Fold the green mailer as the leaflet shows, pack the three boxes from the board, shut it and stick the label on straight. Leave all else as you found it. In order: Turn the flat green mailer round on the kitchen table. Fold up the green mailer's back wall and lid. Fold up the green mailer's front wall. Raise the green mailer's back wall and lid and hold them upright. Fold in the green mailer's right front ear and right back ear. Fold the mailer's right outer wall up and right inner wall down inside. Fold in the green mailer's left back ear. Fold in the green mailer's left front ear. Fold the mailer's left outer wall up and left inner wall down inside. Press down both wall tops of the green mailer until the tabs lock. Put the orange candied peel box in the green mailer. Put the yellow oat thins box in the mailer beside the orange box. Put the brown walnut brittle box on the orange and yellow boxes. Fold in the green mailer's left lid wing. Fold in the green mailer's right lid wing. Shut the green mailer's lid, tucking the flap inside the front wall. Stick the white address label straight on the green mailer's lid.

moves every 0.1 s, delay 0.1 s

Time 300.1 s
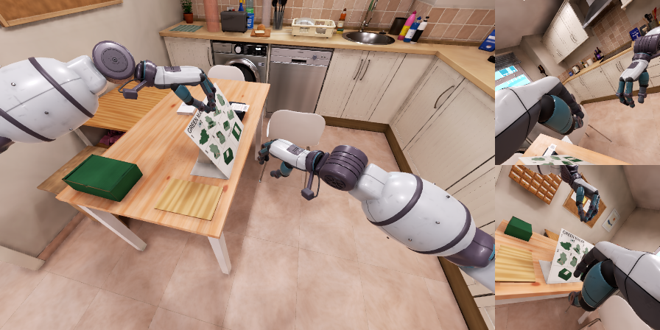C548 R522616356471590533441456568036t522530653i530586654m506586654e645603257 L470576385540590518418544463000t521448653i530433655m506437654e353560286 E504548

B535474514
B539471515
B543469516
B547467517
B549465518
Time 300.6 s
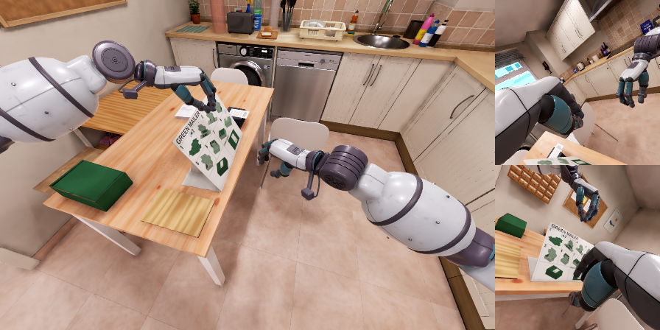C548 R522616357471590533441456568036t522530653i530586654m506586654e644603254 L470576385540590518418544463000t521448653i530433655m506437654e352560285 E504548

B550464518
B551464519
B552463519
B551463519
B550464519
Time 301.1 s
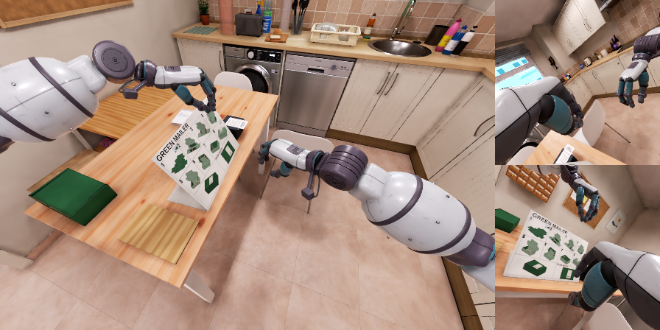C548 R522616356471590533441456568036t522530653i530586654m506586654e643603253 L470576385540590518418544463000t521448653i530433655m506437654e351560285 E504548

B548466518
B546468517
B542470515
B538472514
B534475513
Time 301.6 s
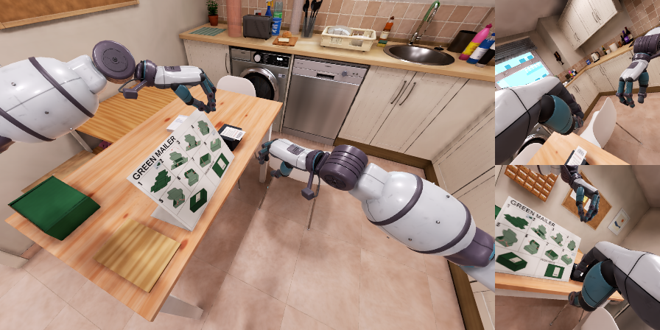C548 R522616356471590533441456568036t522530653i530586654m506586654e645603256 L470576385540590518418544463000t521448653i530433655m506437654e353560286 E504548

B530479511
B524482509
B518486507
B512491505
B507496502
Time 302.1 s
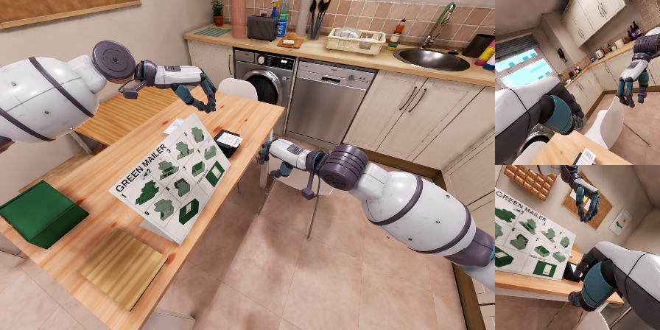C548 R522616356471590533441456568036t522530653i530586654m506586654e645603256 L470576385540590518418543463000t521448653i530433655m506437654e352560285 E504548

hold
hold
hold
hold
hold
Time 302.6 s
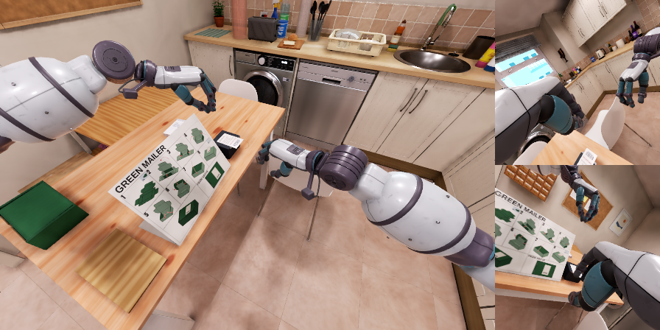C548 R522616356471590533441456568036t522530653i530586654m506586654e645603257 L470576385540590518418544463000t521448653i530433655m506437654e353560286 E504548

hold
hold
hold
R497505519501497501500
R494510538501494501500
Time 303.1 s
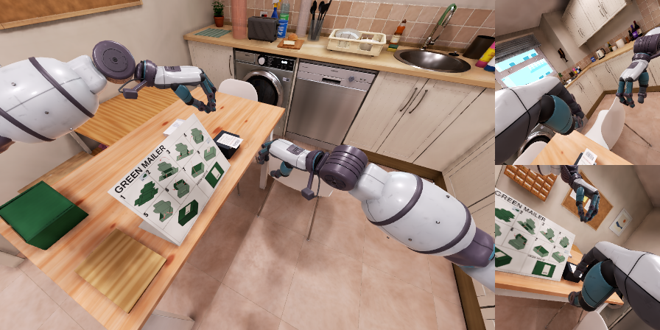C548 R521617360470589533440455566036t522530653i530586654m506586654e645603259 L470576385540590518418544463000t521448653i530433655m506437654e353560286 E504548

R493513547501493501500
R492512547501493501500
R493512546501493502500
R493511545502493502500
R493511545502493502500
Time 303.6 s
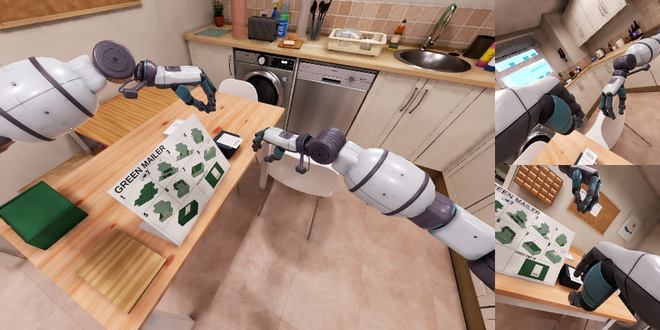C548 R517623384464588530432453557036t522530653i530586654m506586654e637599276 L470576385540590518418544463000t521448653i530433655m506437654e353560286 E504548

R493511546502493501500
R493512545502494501500
R492514542502494502500
R490516535503494504500
R488519527504495505500
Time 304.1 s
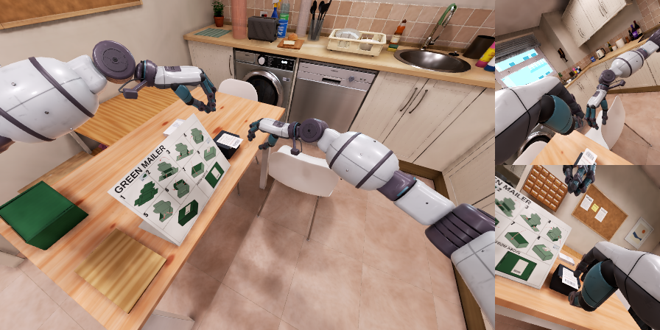C548 R512630406456586527428448546036t522530653i530586654m506586654e621600290 L470576385540590518418544463000t521448653i530433655m506437654e353560286 E504548

R487522520504495506500
R486523517505496507500
R485524516505496508500
R486523515505496507500
R491514509503498504500
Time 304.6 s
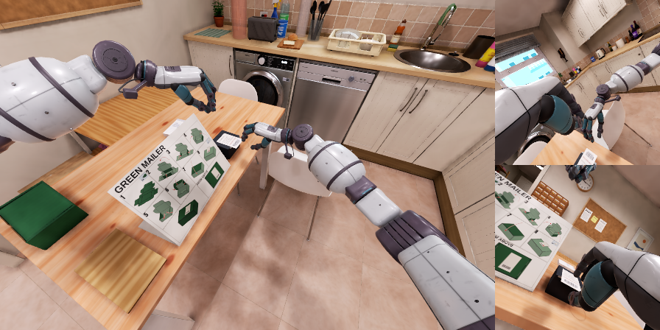C548 R503642416442576529432435535036t522530653i530586654m506586654e600615292 L470576385540590518418544463000t521448653i530433655m506437654e353560286 E504548

R497505503
hold
hold
hold
hold
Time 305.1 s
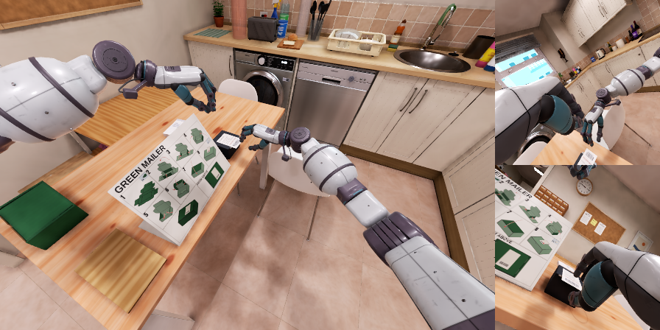C548 R502643417442576529433435534036t522530653i530586654m506586654e598616293 L470576385540590518418544463000t521448653i530433655m506437654e353560286 E504548

R495505505501499501500
R490509510501498502500
R487512512501498502500
R487510512501499501500
R488507509
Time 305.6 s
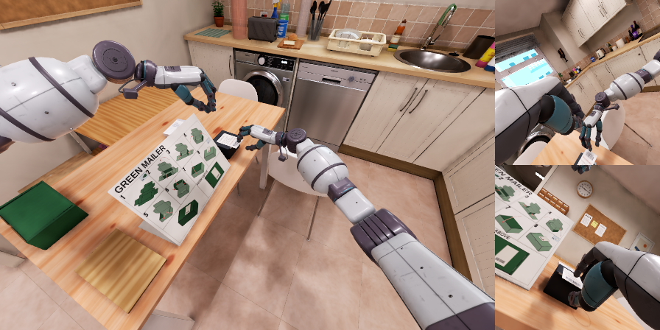C548 R497648421439574529433432531036t522530653i530586654m506586654e588617296 L470576385540590518418544463000t521448653i530433655m506437654e353560286 E504548

R490503506500500500500e489496508
R492502505e492496507
R491501505e492497506
R490501504500500500500e492498505
R491499504
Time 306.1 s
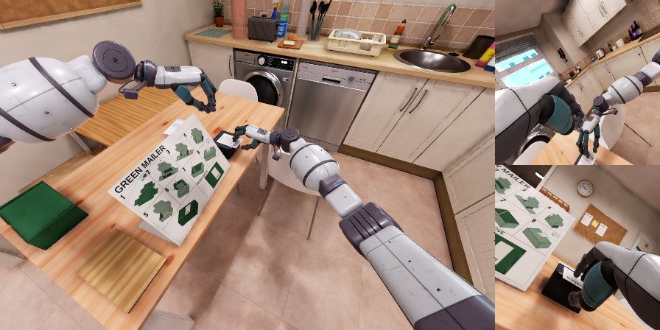C548 R492649424438573529434432531036t522530653i530586654m506586654e583615299 L470576385540590518418544463000t521448653i530433655m506437654e353560286 E504548

R495500503
hold
hold
hold
Rt500501500i500499500m500498500
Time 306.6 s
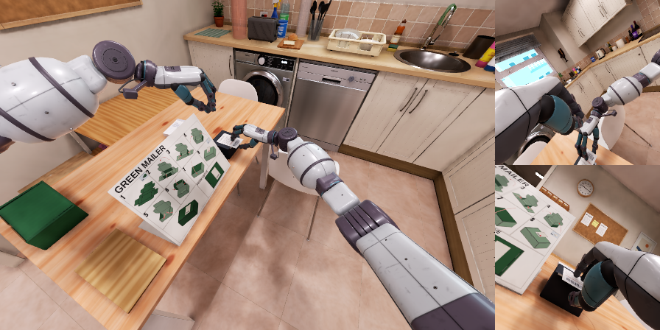C548 R491649425438573529433432531036t522530653i530586654m506586654e581614300 L470576385540590518418544463000t521448653i530433655m506437654e353560286 E504548

Rt500505500i500496500m500495500
hold
Ri500496500m500495500
Rt499503500i500496500m500495500
Rt499503500i500496500m500495500
Rt500503500i500496500m500495500
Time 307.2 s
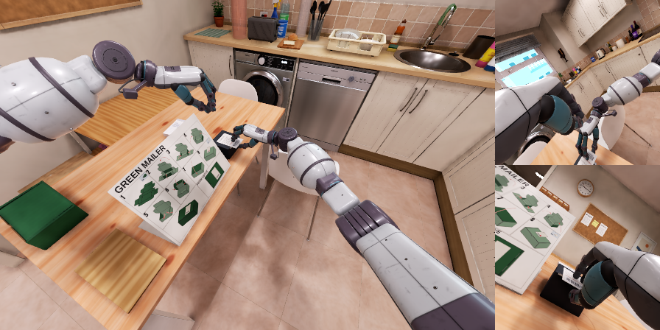C548 R491649425438573529433432531024t521535653i530580654m506578654e581614300 L470576385540590518418544463000t521448653i530433655m506437654e353560286 E504548

Rt500504500i500496500m500495500
Rt500504500i500496500m500495500
Rt500504500i500496500m500495500
Rt500504500i500496500m500500499
Rt500504500i500496500m500500499
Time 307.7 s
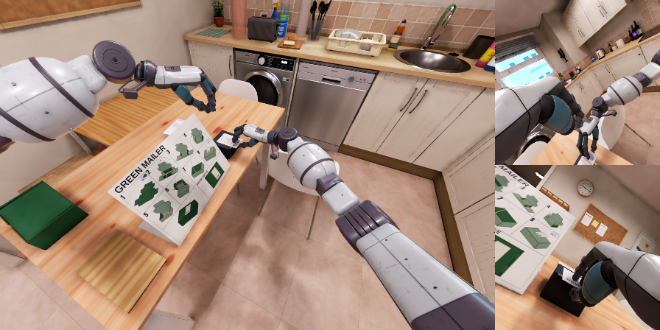C548 R491648425438573529434432531014t521540653i530574654m506573655e581614300 L470576385540590518418544463000t521448653i530433655m506437654e353560286 E504548

Rt500505500i500495500
Rt499500500i500495500
Rt500506498i500497498m500498499
Rt500507498
Rt501509498i500497499m500497500
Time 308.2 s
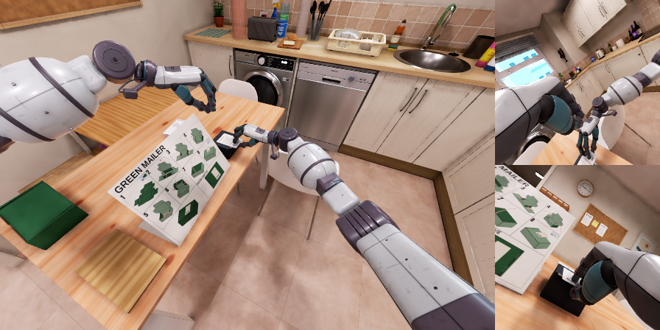C548 R491648425438573529434432531010t521542653i530570654m506573654e581615300 L470576385540590518418544463000t521448653i530433655m506437654e353560286 E504548

Rt501506499m500497500
Ri499496499
R499502500500500500500m500497499
hold
Rt501504499i500496499
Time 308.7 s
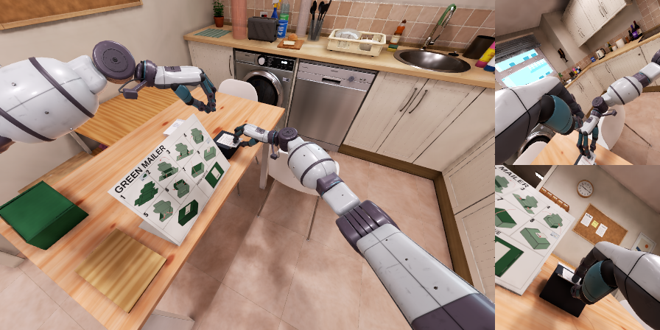C548 R491648425438573529434432531006t521545653i529570654m506572655e581615300 L470576385540590518418544463000t521448653i530433655m506437654e353560286 E504548

Rt501505499
Rt501506498i500495498m500497498
Rt501507498m501496498
Rt501507498i500494498
Rt501507498i500493498
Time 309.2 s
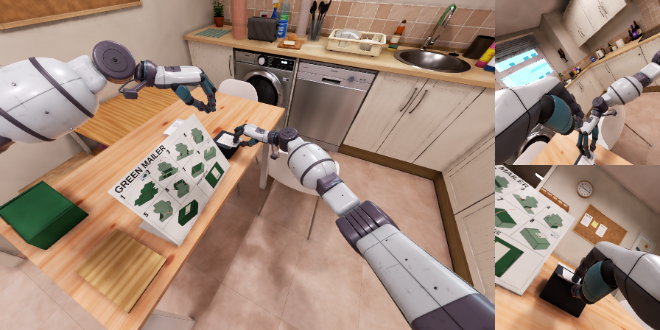C548 R491648425438573529434431531004t521547652i530570654m506572654e581615300 L470576385540590518418544463000t521448653i530433655m506437654e353560286 E504548

Rt501507498i500492498m500496498
Rt501508498i500492497m500495498
Ri500491497
Rt501509497
Rt501509497i499490496m500495498
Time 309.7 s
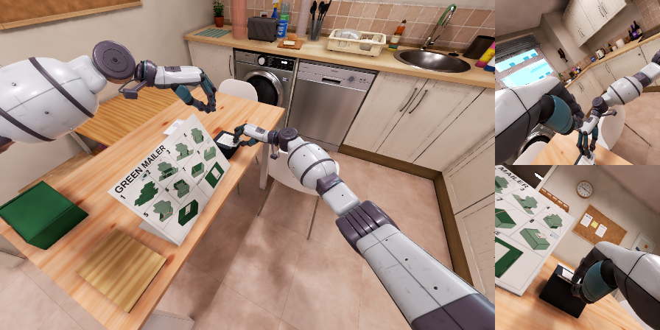C548 R491648425438573529434431531001t522548652i530569654m506571654e581615300 L470576385540590518418544463000t521448653i530433655m506437654e353560286 E504548

Rt501510497i499489496
Rm500494498
hold
Rt502509497
hold
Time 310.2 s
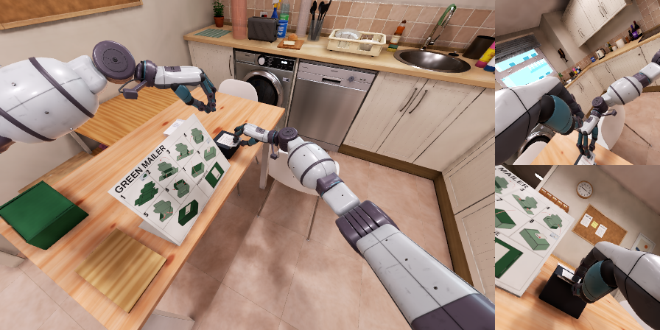C548 R491647425438573529434431531000t521549652i530569654m506570654e581615300 L470576385540590518418544463000t521448653i530433655m506437654e353560286 E504548

R500504500
R500501500m500495497
R500497500
R501494500
R501491500t502510497i500488496m501496499
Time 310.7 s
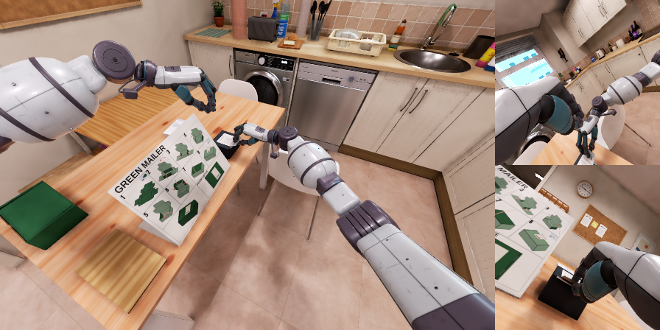C548 R491646425438573529434432531000t521550652i530568654m506568652e582614300 L470576385540590518418544463000t521448653i530433655m506437654e353560286 E504548

R501487500i500489496
R500485500
R499485501m500497499
R498486501t501507498i499494498
R498491501t501504499i499495498m500498499
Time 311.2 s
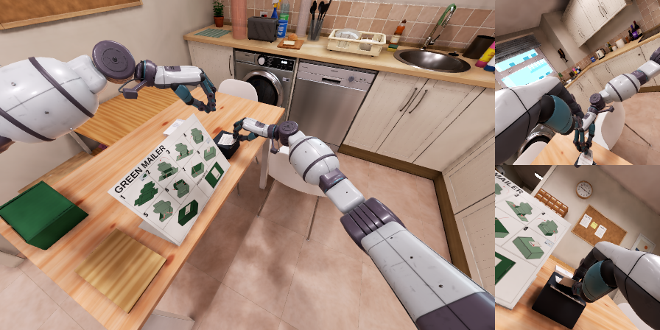C548 R490639425438573529434432531000t522550652i530565653m506567653e584612301 L470576385540590518418544463000t521448653i530433655m506437654e353560286 E504548

hold
Rt501505498
Rt501507498m500498499
R500499500
R498493500
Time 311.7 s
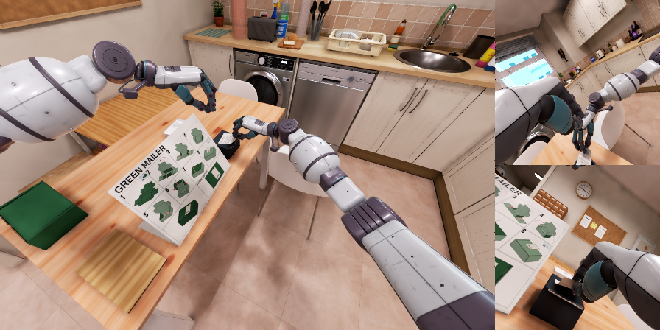C548 R490638425438573529434432531000t522550652i529565653m506567653e584612302 L470576385540590518418544463000t521448653i530433655m506437654e353560286 E504548

R497485501e505493504
R496481502e506490506
R497480502
R498479501
R499474501
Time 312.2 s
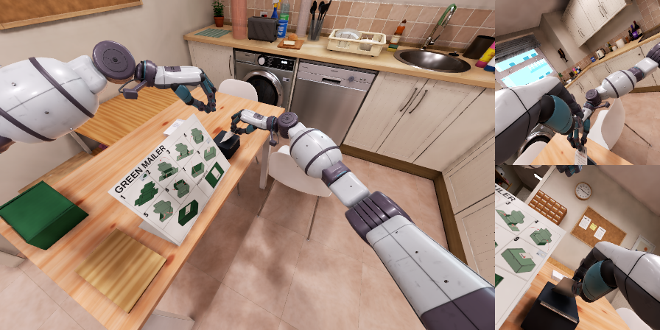C548 R488628426438573529434432531000t522550652i529565653m506567653e587608304 L470576385540590518418544463000t521448653i530433655m506437654e353560286 E504548

R502470499
R505465497e517486504
R509461495e522483504
R511462494
R508475496
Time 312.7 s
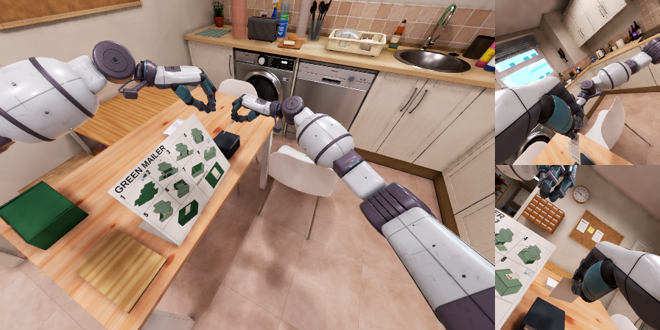C548 R492609425439573529434432531000t522550652i529565653m506567653e597600306 L470576385540590518418544463000t521448653i530433655m506437654e353560286 E504548

R502492499
Ri500493498m500497499
Rt500506498i500494498m500498499
R502499498
R514491485499502498500m500497499
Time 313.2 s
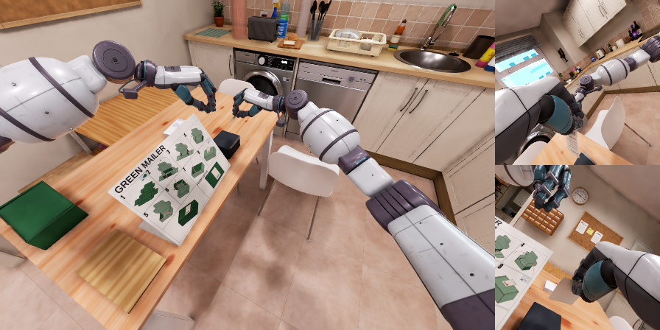C548 R492607424438573529434432531000t522550652i530565654m506567653e598600306 L470576385540590518418544463000t521448653i530433655m506437654e353560286 E504548

R527483472497505496500
R534478465497506495500t501508497i500494497e560476479
R534478463497505495500t501510497i500493497
R532479464496505495500t501511497i500492497m500497499
R531481465496505495500t501512496i499491496m500496498
